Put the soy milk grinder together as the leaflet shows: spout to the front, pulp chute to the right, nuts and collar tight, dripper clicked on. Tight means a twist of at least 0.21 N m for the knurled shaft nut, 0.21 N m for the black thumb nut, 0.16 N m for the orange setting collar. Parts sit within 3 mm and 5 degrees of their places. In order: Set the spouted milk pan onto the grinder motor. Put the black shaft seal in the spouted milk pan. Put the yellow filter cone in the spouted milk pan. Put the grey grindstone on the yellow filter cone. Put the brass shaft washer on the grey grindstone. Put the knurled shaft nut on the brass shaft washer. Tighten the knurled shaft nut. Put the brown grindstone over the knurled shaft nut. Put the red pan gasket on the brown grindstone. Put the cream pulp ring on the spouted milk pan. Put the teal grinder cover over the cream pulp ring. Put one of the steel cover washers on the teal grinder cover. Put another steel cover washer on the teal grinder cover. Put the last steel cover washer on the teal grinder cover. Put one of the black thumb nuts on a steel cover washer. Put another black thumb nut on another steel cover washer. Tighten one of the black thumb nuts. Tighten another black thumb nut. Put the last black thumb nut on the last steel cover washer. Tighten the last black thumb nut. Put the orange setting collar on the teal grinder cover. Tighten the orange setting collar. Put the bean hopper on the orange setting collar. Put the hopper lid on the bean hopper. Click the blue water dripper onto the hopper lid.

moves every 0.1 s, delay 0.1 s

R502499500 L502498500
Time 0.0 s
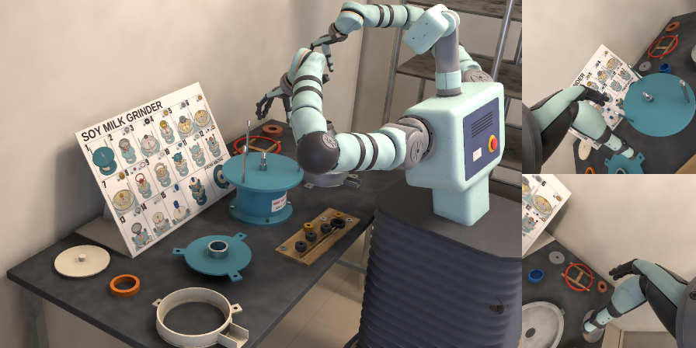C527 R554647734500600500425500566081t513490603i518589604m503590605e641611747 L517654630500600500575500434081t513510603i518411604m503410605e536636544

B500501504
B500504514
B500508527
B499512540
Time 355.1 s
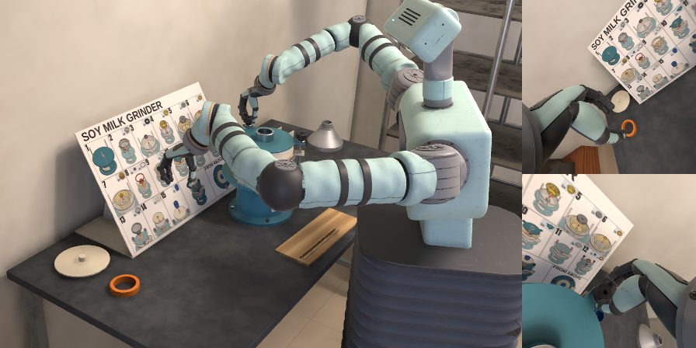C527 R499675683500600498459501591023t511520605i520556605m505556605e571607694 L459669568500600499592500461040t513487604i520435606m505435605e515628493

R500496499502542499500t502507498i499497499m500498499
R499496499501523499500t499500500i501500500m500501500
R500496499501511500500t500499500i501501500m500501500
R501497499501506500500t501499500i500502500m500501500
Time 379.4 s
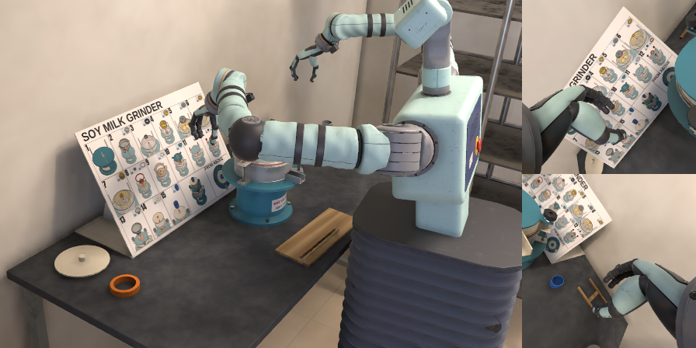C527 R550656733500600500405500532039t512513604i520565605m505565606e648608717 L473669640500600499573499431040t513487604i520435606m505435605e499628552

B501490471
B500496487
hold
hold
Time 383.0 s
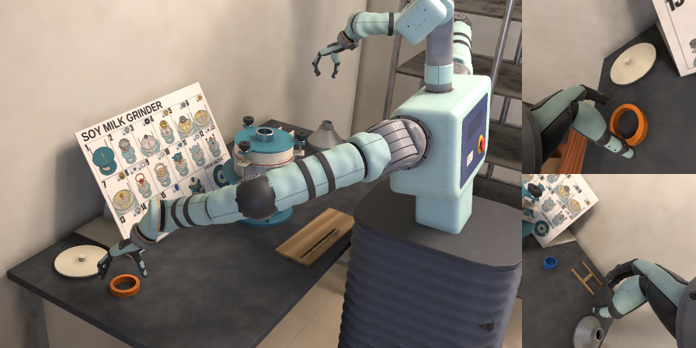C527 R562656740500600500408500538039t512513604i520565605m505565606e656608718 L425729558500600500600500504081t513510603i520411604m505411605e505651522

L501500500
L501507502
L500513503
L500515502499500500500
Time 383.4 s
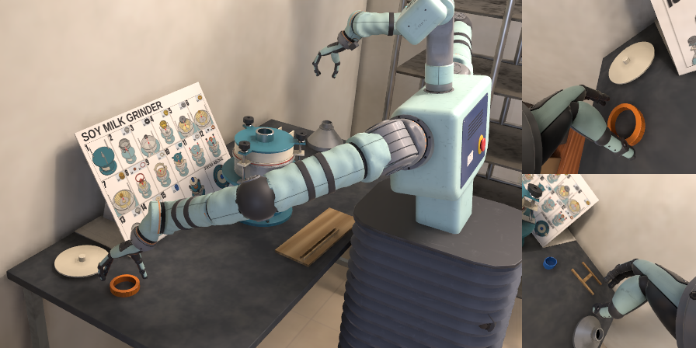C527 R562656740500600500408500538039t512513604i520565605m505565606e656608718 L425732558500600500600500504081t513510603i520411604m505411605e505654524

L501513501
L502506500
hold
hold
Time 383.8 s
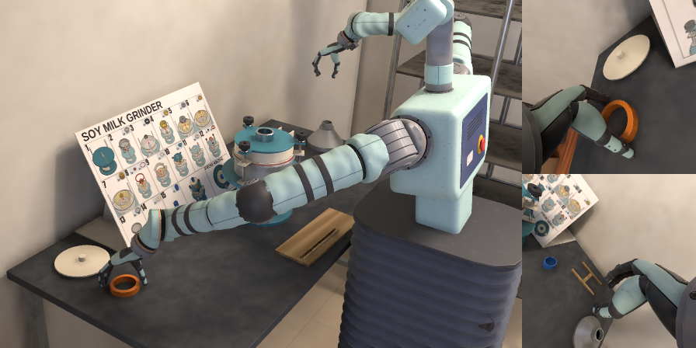C527 R561656740500600500408500538039t512513604i520565605m505565606e656608718 L425736559500600499600500504081t513510603i520411604m505411605e505656526

Lt500493502i500503501m500502500
Lt500490501i500505501m500505500
hold
Lt500495500i500504500m500505500
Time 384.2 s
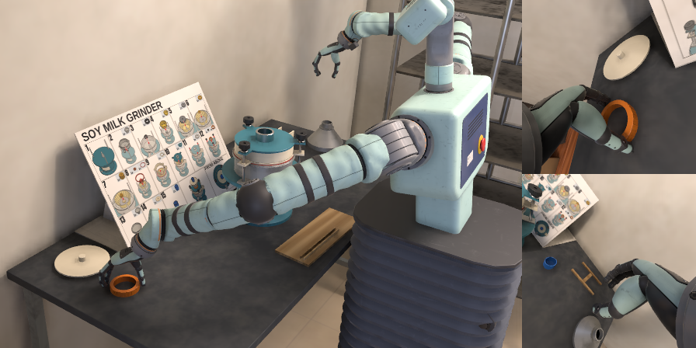C527 R561656740500600500408500538039t512513604i520565605m505565606e656608718 L425736559500600499600500504074t513502605i520416606m505415605e505656526

Lt500495500i500504500m500505500
Lt500494500i500504500m500505500
Li500504500m500505500
Lt500496500i500501500m500501500
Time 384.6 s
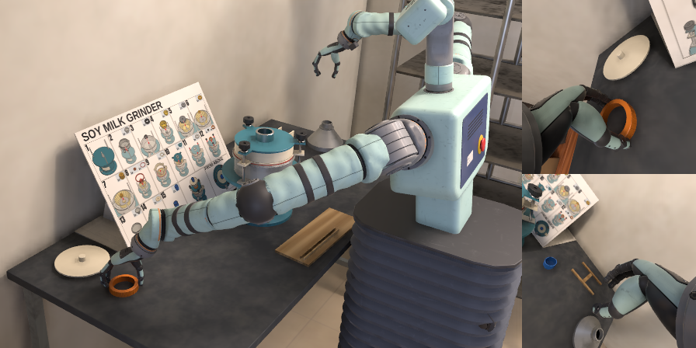C527 R562656740500600500408500538039t512513604i520565605m505565606e656608718 L425736559500600499600500504067t513499604i520419605m505419605e505656526

Lt500490501i500504501m500504500
Lt501483500i500507501m500507500
Lt501482500i500508501m500509500
Li499509501m500510500
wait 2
L502486501
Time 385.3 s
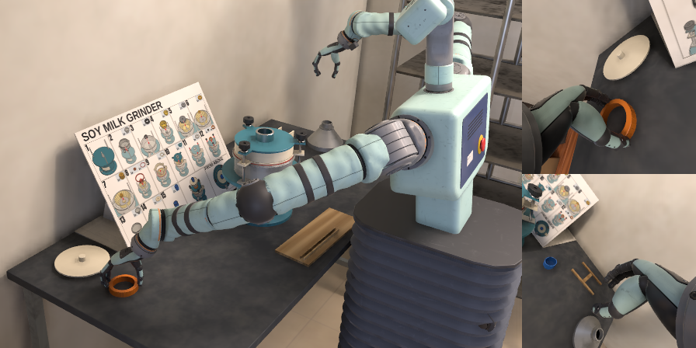C527 R562656740500600500408500538039t512513604i520565605m505565606e656608718 L425736559500600499600500504065t513497605i520420606m505420605e505656526

L504472503
L510461510
L518455518501501499500
L524453524500502499500
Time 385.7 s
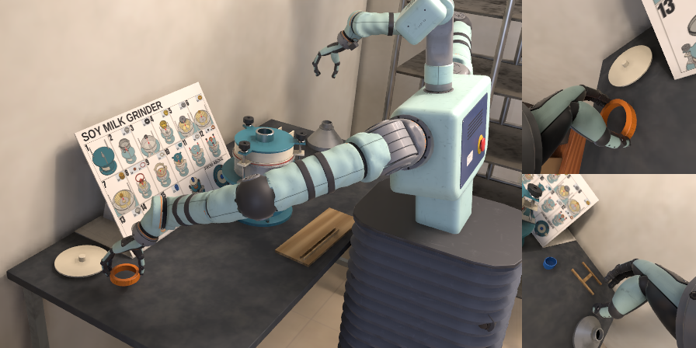C527 R561656740500600500408500538039t512513604i520565605m505565606e656608718 L428724562499600500600501504065t513497605i520420606m505420605e505647519

L527455528500502500500
L528458531e497478500
L529460532500502499500
L530462533
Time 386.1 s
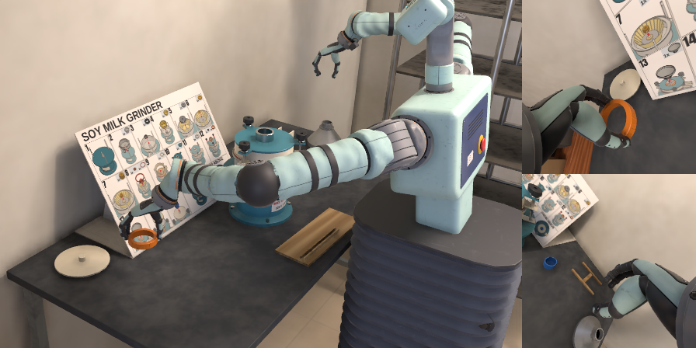C527 R562656740500600500408500538039t512513604i520565605m505565606e656608718 L439705575499600500600501501065t513497605i520420606m505420605e505637517

L531464534500502499500
L533465535
L533466536500502499500
L534468537
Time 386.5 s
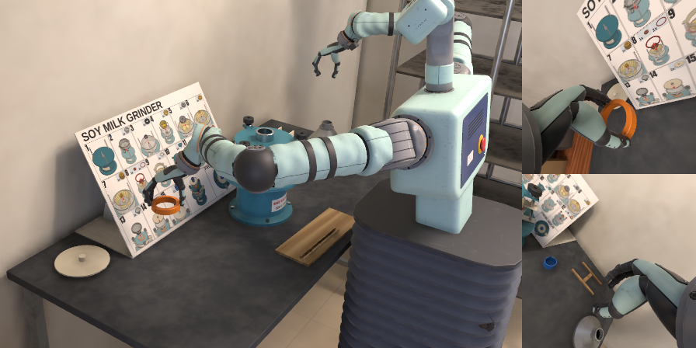C527 R562656740500600500408500538039t512513604i520565605m505565606e656608718 L452690590499600500600501498065t513497605i520420606m505420605e503632521

L535470538500502499500
L535471539
L535473539500502499500e493487533
L536475539
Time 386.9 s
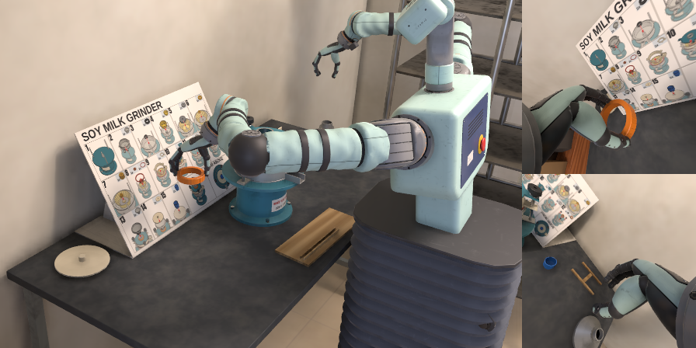C527 R562656740500600500408500538039t512513604i520565605m505565606e656608718 L467678608500600500600500496065t513497605i520420606m505420605e499628533

L537477539500502500500
L537479539500502500500
L537481540500502499500
L537484541500502499500
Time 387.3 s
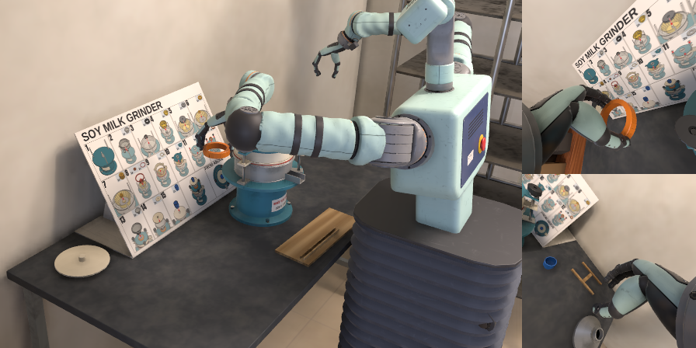C527 R562656740500600500408500538039t512513604i520565605m505565606e656608718 L482668626500600500600500493065t513497605i520420606m505420605e498621552

L538486541500502500500
L538489540501502500500
L538493540501502500500
L537498539501503500500t500482500
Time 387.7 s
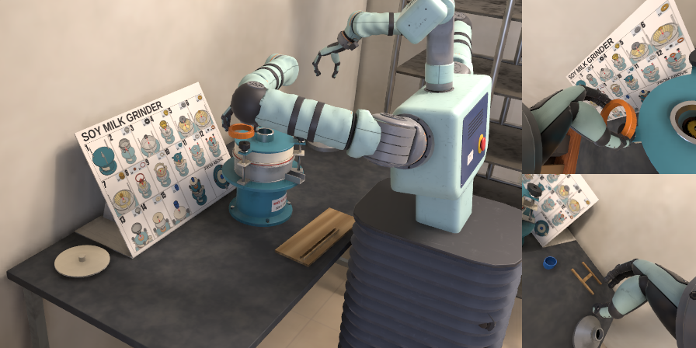C527 R562656741500600500408500538039t512513604i520565605m505565606e656608718 L498664645500600500600500490065t513497605i520420606m505420605e503616573

L533504535e517505541
L523509523501502500500e512511528
L512511511
L504507502
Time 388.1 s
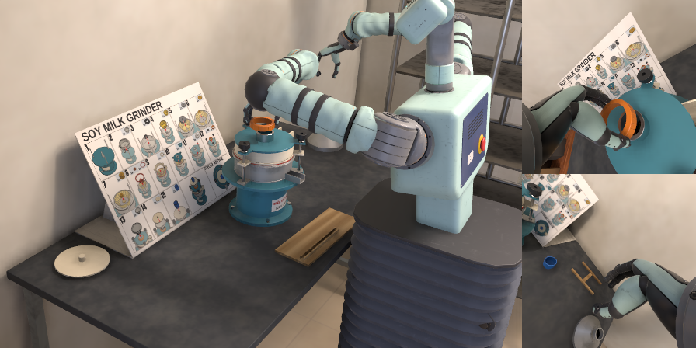C527 R562656741500600500408500538039t512513604i520565605m505565606e656608718 L510667659500600500599500487065t513497605i520420606m505420605e508618586

hold
hold
hold
hold
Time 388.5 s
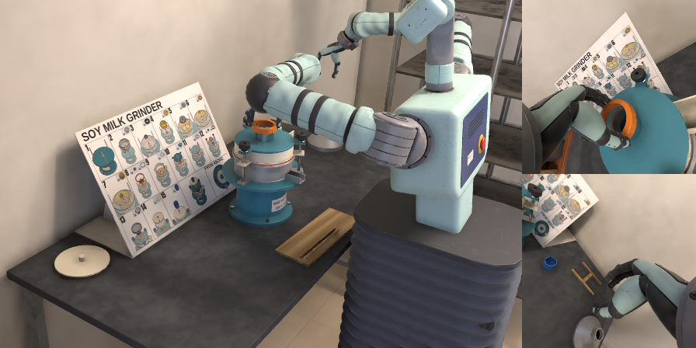C527 R562656740500600500408500538039t512513604i520565605m505565606e656608718 L511668659500600500599500487065t513497605i520420606m505420605e508618586

hold
hold
L500498497
hold
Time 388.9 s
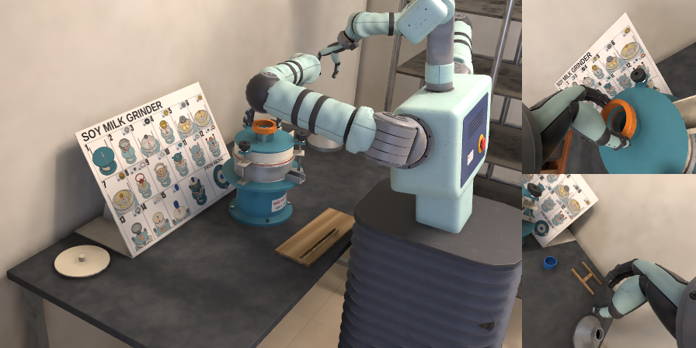C527 R562656741500600500408500538039t512513604i520565605m505565606e656608718 L511668659500600500599500487065t513497605i520420606m505420605e508618585

hold
hold
L501501500
L502503500
L501505499
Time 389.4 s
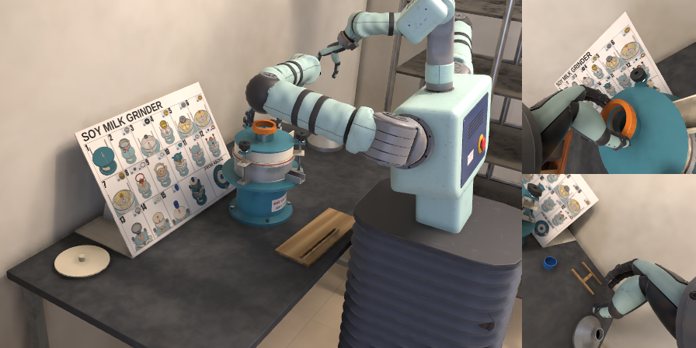C527 R562656741500600500408500538039t512513604i520565605m505565606e656608718 L511669659500600500599500487065t513497605i520420606m505420605e508619586

L500506499
L500507499
L500509498
L500512498
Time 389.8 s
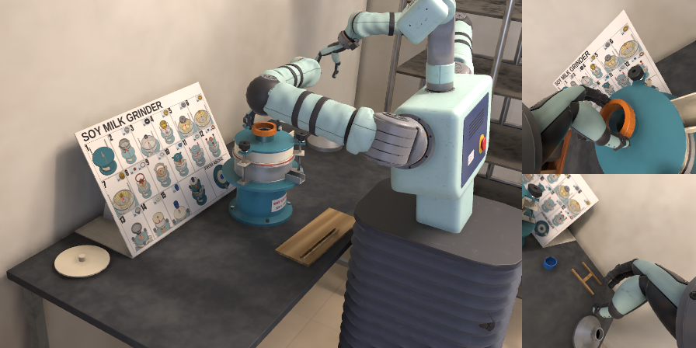C527 R562656740500600500408500538039t512513604i520565605m505565606e656608718 L511672659500600501599500487065t512497605i520420606m505419605e508621586

L500511499
L500507499
hold
hold
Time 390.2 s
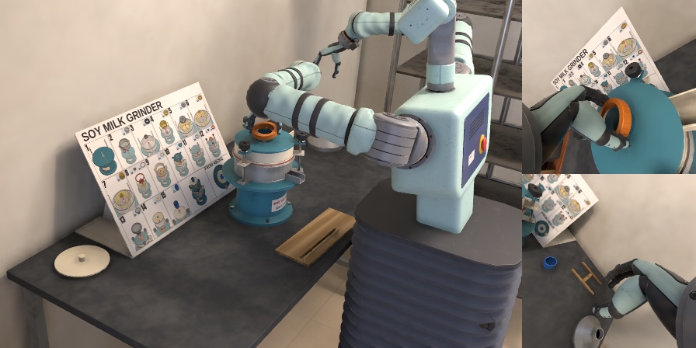C527 R562656740500600500408500538039t512513604i520565605m505565606e656608718 L511673660500600501599500487065t512498605i520421606m505420605e508622586

L500497498
L500490498
L500484499
L500482498500500500500
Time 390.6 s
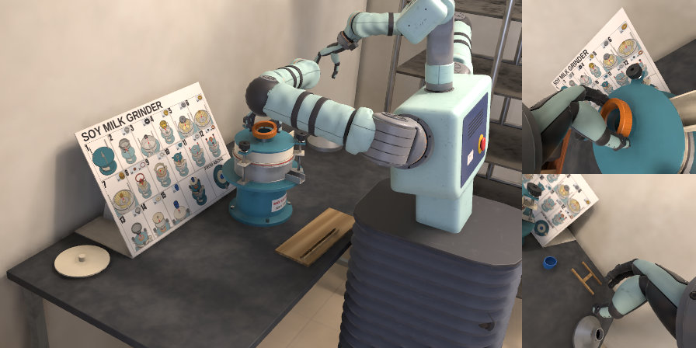C527 R561656741500600500408500538039t512513604i520565605m505565606e656608718 L511670660500600500599500487065t512498605i520421606m505420605e508619586

L501487498
hold
hold
hold
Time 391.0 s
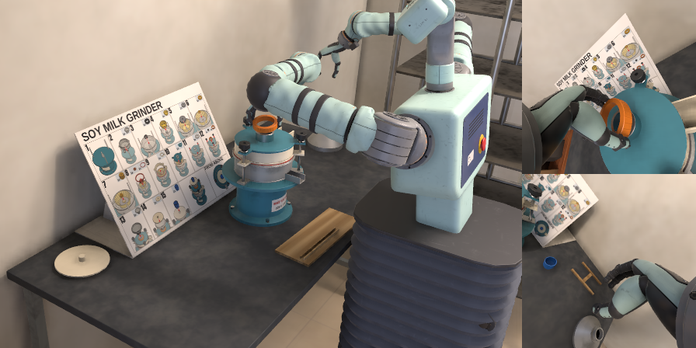C527 R562656740500600500408500538039t512513604i520565605m505565606e656608718 L511668660500600500599500487065t512498605i520421606m505420605e508617586

Lt502482499
L500499498
L500501498
L501504498
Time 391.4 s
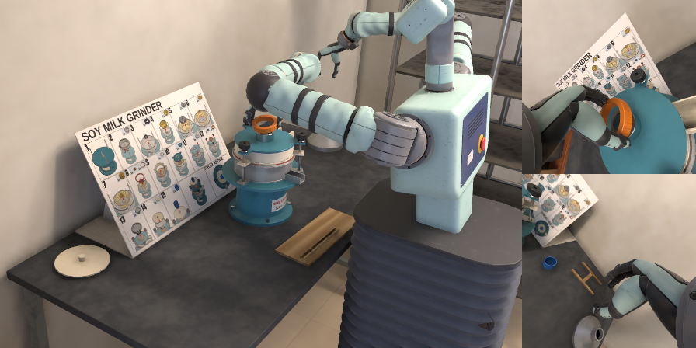C527 R562656740500600500408500538039t512513604i520565605m505565606e656608718 L511668660500600500599500487065t513498605i520421606m505420605e508618586

L501506498
L500507499
L500508499
L501509498e499512502
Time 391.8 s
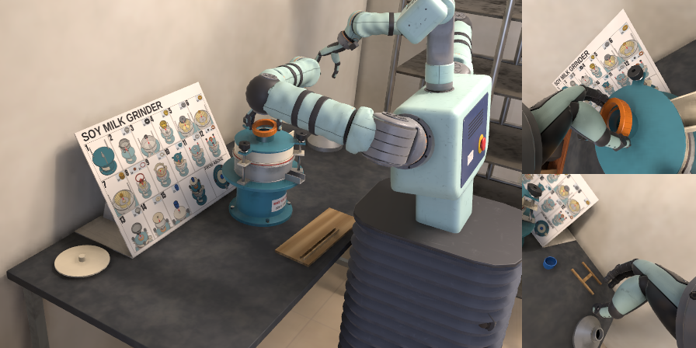C527 R562656741500600500408500538039t512513604i520565605m505565606e656608718 L511672660500600500599500487065t513498605i520421606m505420605e508620586

L501508498
L500506499
L500505499
hold
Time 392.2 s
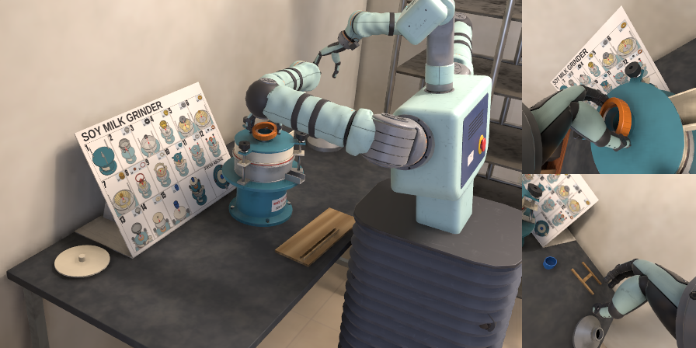C527 R562656740500600500408500538039t512513604i520565605m505565606e656608718 L511674659500600501599500487065t513498604i520420606m505420605e507622586

hold
L500497499
L500488498
L500482498
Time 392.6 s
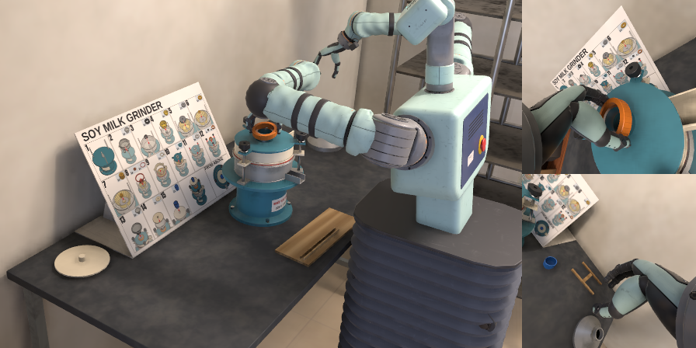C527 R561656741500600500408500538039t512513604i520565605m505565606e656609718 L511672660500600500599500487065t513498604i520421606m505420605e508621586

L501480498
L501487498
L501495498
hold
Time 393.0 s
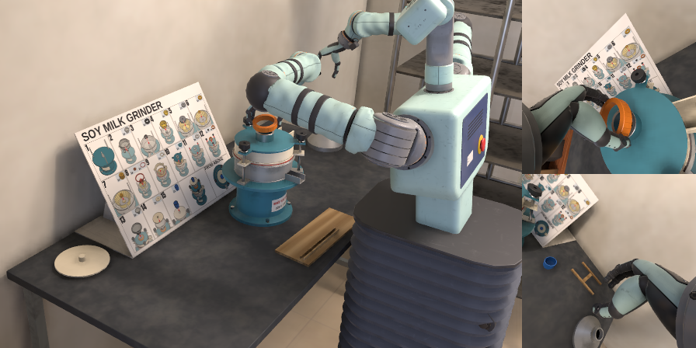C527 R562656740500600500408500538039t512513604i520565605m505565606e656608718 L511667659500600500599500487065t513498604i520421606m505420605e508618586

hold
L500503499
L500507499
L500508499t500482500m501509500
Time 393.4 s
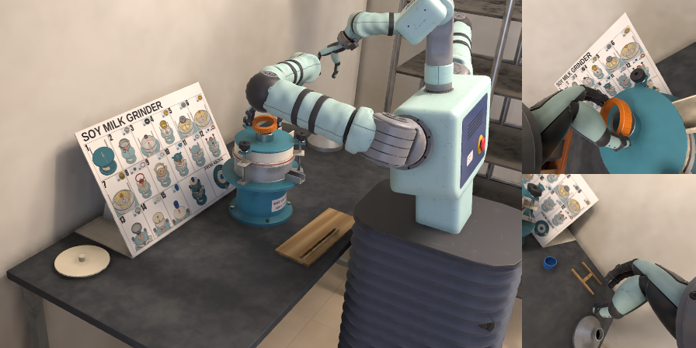C527 R562656741500600500408500538039t512513604i520565605m505565606e656608718 L511669660500600500599500487065t513498604i520421606m505420605e508619586

L501508499
L500507499
L500507498
L500507498
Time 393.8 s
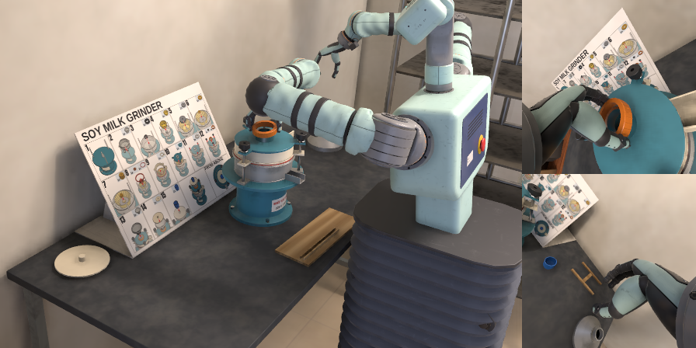C527 R562656740500600500408500538039t512513604i520565605m505565606e656608718 L511673660500600500599500487065t512498605i520421606m506420605e508621586

L500508499
L500505499
hold
hold
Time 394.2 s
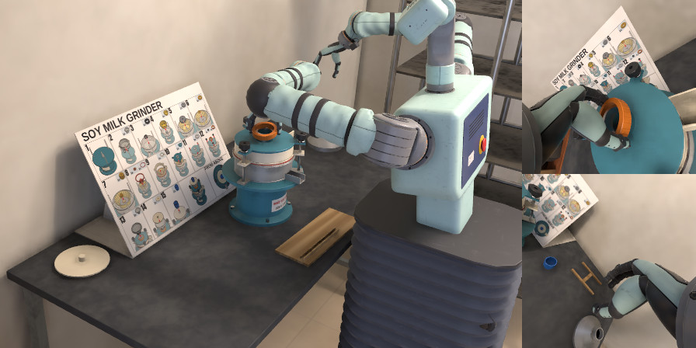C527 R562656740500600500408500538039t512513604i520565605m505565606e656608718 L511674660500600500599500487065t512498605i520421606m506420605e508622586

L500496499
L500487499
L500481499
L501479498e501492499
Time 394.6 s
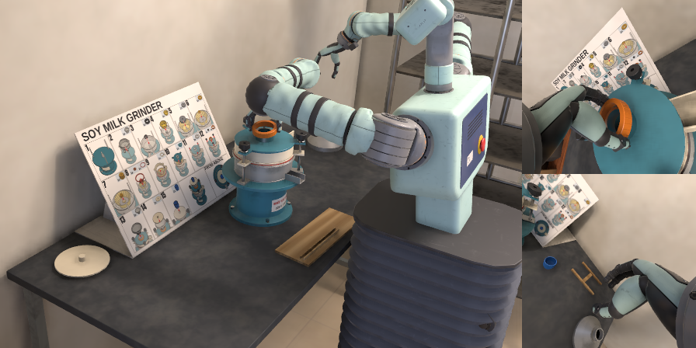C527 R561656741500600500408500538039t512513604i520565605m505565606e656609718 L511670660500600500599500487065t512498605i520421606m506420606e508619586

L501485498
hold
hold
Lt502481499i498507500
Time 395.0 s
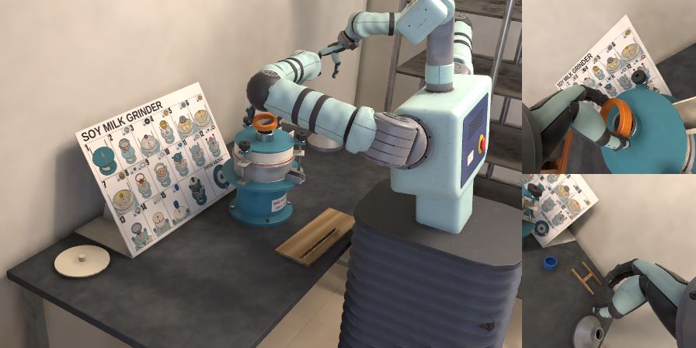C527 R562656740500600500408500538039t512513604i520565605m505565606e656608718 L511666660500600500599500487065t512498605i520421606m506420606e508618586

hold
L501499498497500501500
L501500499494500503500
L502500500493500503500
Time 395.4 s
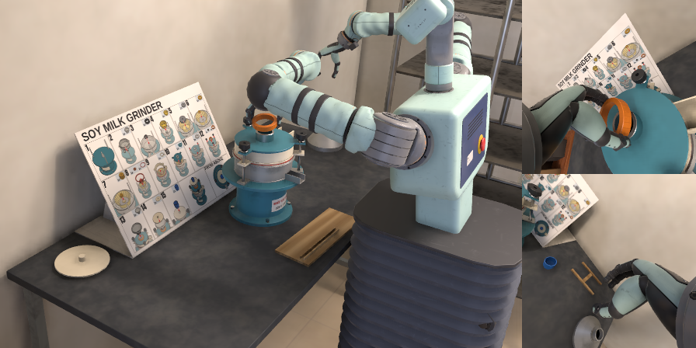C527 R562656740500600500408500538039t512513604i520565605m505565606e656608718 L511667660498600496599501487065t513497605i519420605m506419606e509617588

L502500500493500503500
L501500500493500503500
L501501500493500502500
L501501499494500502500
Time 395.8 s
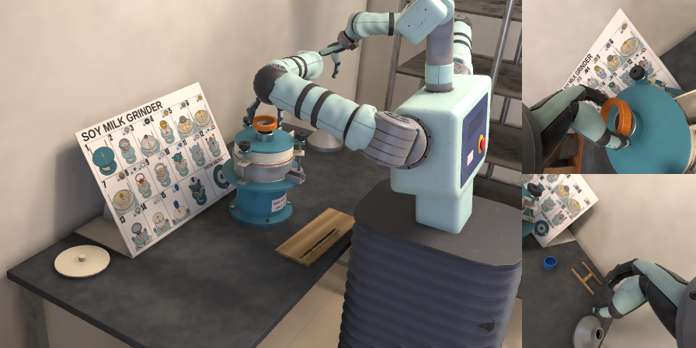C527 R562656741500600500408500538039t512513604i520565605m505565606e656608718 L511668660495599484599503487065t513497605i519420605m506419606e513615593

L501501499494500503500
L501502499496500502500
L501503499
L500504498
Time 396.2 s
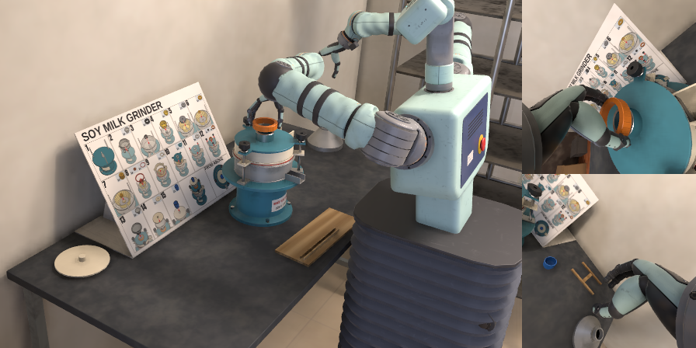C527 R562656741500600500408500538039t512513604i520565605m505565606e656608718 L511669660493597478599505486065t513497605i519420605m506419606e515615596

L500504498
hold
hold
Lt500483499i499509501
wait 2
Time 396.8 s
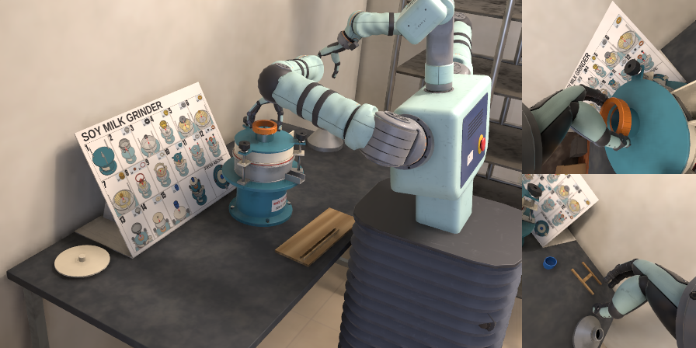C527 R562656741500600500408500538039t512513604i520565605m505565606e656608718 L511671660493597478599505486065t513498604i519420605m506420606e515616596

L501499498
L502500498499500500500
L501501498
L501501499
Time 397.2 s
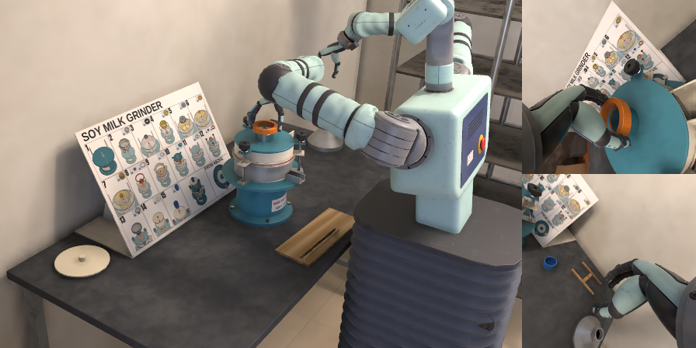C527 R562656740500600500408500538039t512513604i520565605m505565606e656608718 L512671660493597477599504486065t513498604i520420605m506420606e515616596

L501501499
L500501498
L500502498
L500503498
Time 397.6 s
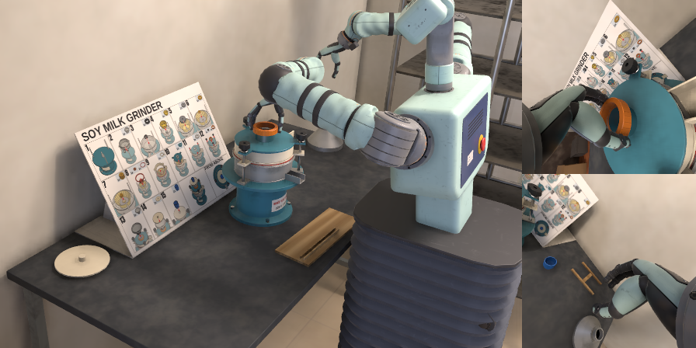C527 R562656741500600500408500538039t512513604i520565605m505565606e656608718 L512672660492597477599505486065t513498604i519420605m506420606e515617596

L500504499
L500497499
hold
hold
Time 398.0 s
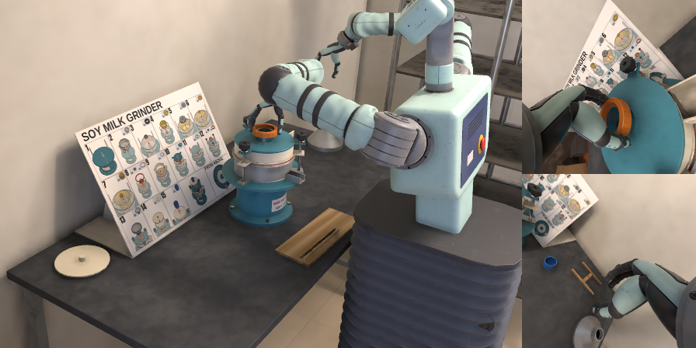C527 R561656741500600500408500538039t512513604i520565605m505565606e656608718 L511672660493597477599504486065t513498604i520420605m506420606e515617596

hold
hold
hold
L501499499t500475498i499512501m500513499
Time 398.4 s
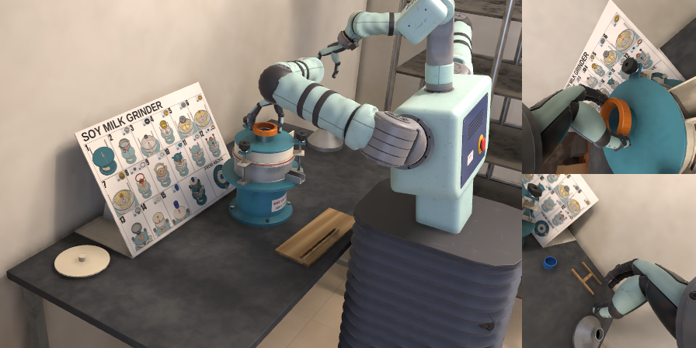C527 R562656741500600500408500538039t512513604i520565605m505565606e656608718 L511672660493597477599504486065t513498604i520420605m506420606e515617596

L501500498t500469496i499515501m500516498
L501501498t500468496i499516501
Lt501467495i499517500m500517498
L501501498
